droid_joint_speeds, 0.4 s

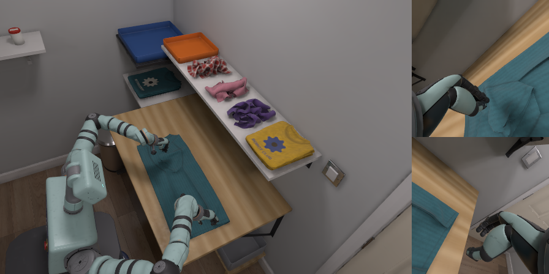R joints 129 65 -102 109 -129 83 -116, 592 -160 165, 0 0 -100, 97 -23 0, 35, tips 13 15 104, 18 63 105, 3 63 105. L joints 61 89 -38 121 82 -91 99, 554 342 112, 8 3 -100, -95 -31 -9, 0, tips 10 -38 102, 19 -41 105, 2 -42 105. Torso joints 130. Base. Camera 283 -692 1330, 31 62 -72, 92 -38 7

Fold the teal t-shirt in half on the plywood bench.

[0.00, 0.00, 0.00, 0.01, 0.00, 0.00, 0.00, 0.56, 0.000, 0.000, 0.000, 0.000, 0.000, 0.000, 0.000, 0.000, 0.000, 0.00, 0.00, 0.00, 0.01, 0.00, 0.00, 0.00, 1.00, 0.000, 0.000, 0.000, 0.000, 0.000, 0.000, 0.000, 0.000, 0.000, 0.000, 0.075, 0.074, -0.517]
